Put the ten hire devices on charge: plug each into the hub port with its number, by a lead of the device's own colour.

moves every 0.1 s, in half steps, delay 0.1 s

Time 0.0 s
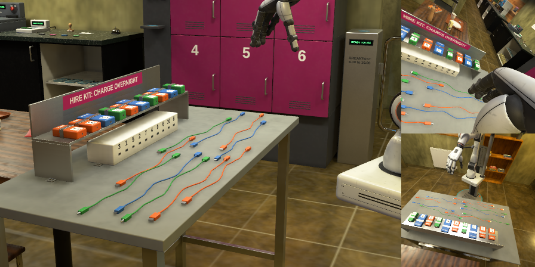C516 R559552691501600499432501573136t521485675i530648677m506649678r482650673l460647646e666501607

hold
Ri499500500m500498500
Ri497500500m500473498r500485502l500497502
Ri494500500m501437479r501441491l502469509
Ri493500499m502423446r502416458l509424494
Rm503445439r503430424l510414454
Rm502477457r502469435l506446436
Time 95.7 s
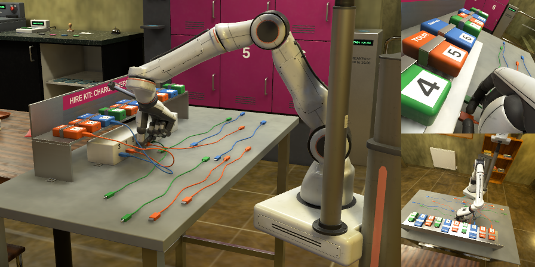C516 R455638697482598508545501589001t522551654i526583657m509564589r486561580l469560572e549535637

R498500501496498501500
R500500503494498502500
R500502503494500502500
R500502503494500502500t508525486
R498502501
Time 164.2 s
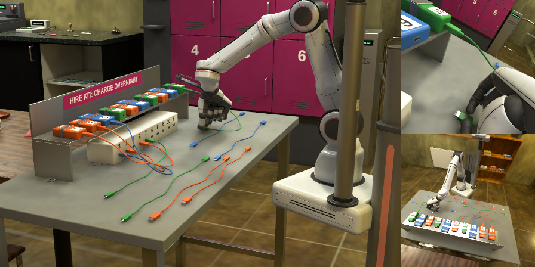C516 R505643767484598507539499592004t526549654i526583657m509564587r486562578l468560570e584529684

Rt499496500m500497510r500498505l501498504
Rm500497511r500497510l501498506
Rm500498511r500498507l502497509
R503496500m500500508r500496506
R504484499m500502505r500497505l501500504
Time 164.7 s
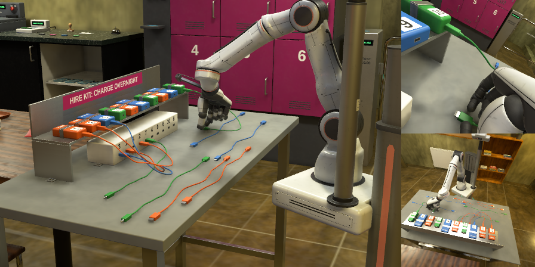C516 R505642767484598507539499592009t525544654i525589657m509561599r486558586l469557577e584529684

R508472497m500501503l501500503
R520464491m500500502r500500503
R531466488r500501502l500500502
R532478487r500501502l500500502
R526490489r500501502
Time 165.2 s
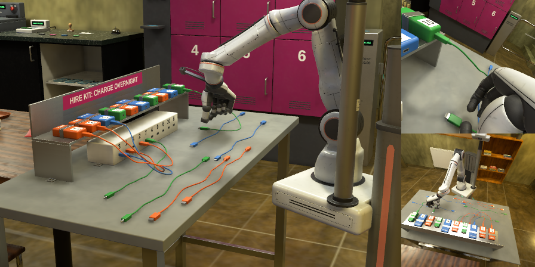C516 R509635765484598508539499592010t525544654i525589657m509561605r486556592l470556583e590527681

Rr500501501
hold
hold
hold
hold
R495502503
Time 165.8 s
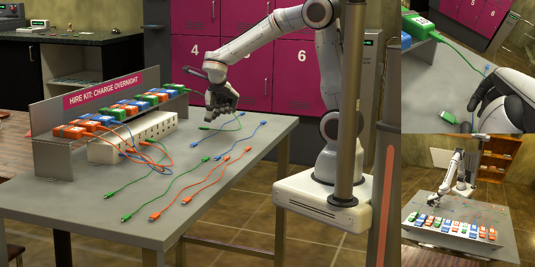C516 R512635764484598507539499592010t525544654i525589657m509561605r486557594l470556585e593526679

R487506506
R476514512500502500500
R470520514
R478530511
R492534506
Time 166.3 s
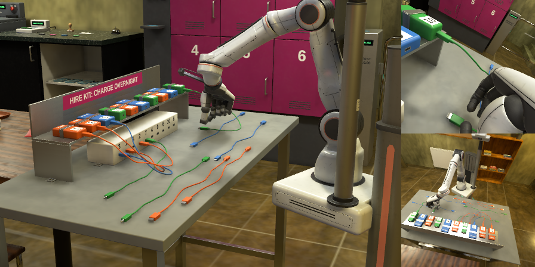C516 R507638766485599507540500592010t525544654i525589657m509561605r486557594l470556585e587528683

R500530503
R503522500
R502510499
hold
hold
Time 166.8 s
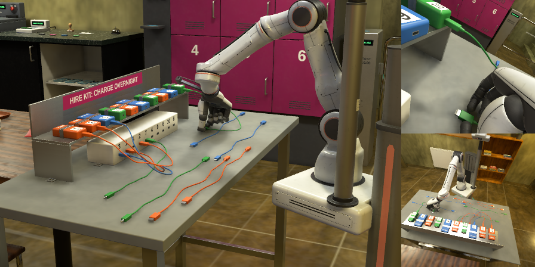C516 R505645767484598507540499592009t525544654i525589657m509561605r486557594l470556585e583529685

Rt500502500i500497500
Rt499505500i500495500
Rt500504500
Rt500503500i501495500
Rt500498500i500498500
Rt501507497i502492496m500500498r500500498l500500498
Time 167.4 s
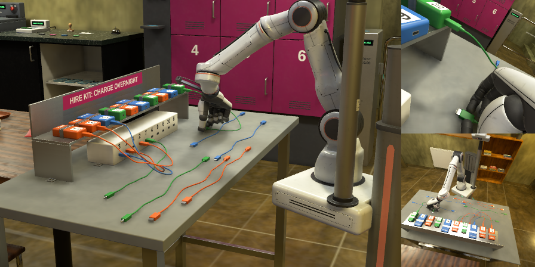C516 R505645767484598507540499592004t524548654i525585657m509561605r486557594l470556585e583529685

Rt502517492i503484491m500500496r500500496l501500496
Rt503525487i504478486m500500495r500500496
Rt503523488i504479487m500500495r500500496l501501496
Rt503520491i503481490m500500495r500500496l501501496
Rt503516494i501484493m500500496r500500496
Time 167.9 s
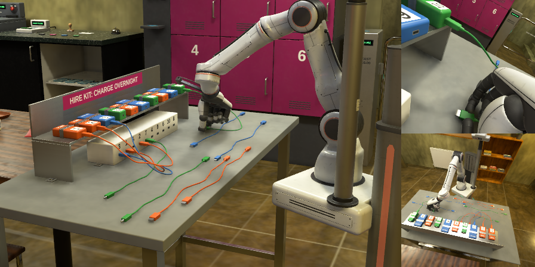C516 R505645767484598507540499592000t523551653i528582655m509561600r486557589l470556580e583529685

Rt503511495i502489495m500500496r500501496l500501497
Rt503510496i502490496m500500496r500501496l500501497
R503496500i502490495m500500496r500501496l500501497
R502486499m500500496r499501496l500501497
R502472499
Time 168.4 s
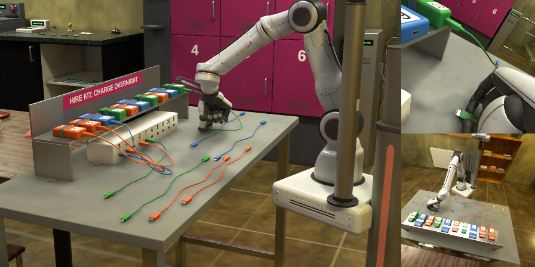C516 R505645767484598507540499592001t524550654i526582656m509562593r486558583l470558575e583529685

R500452497m500502498r499502498l500501498
R501434494
R499414491498498501500
R497398490t502512495i502488494m500501499r500502499
R494386487499496498500t503515493i503486492
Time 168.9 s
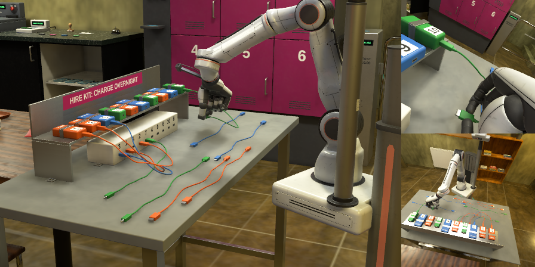C516 R505631766484598507540500592002t524550654i526582656m509563590r486559580l469559572e589527681

R488392479499494498500t503517492i503484491
R472438464496494498500t504520490i504481489
R456498448494494499500t504522489i504479488
R447552439497496500500t505524487i505477486
R452580436501498502500
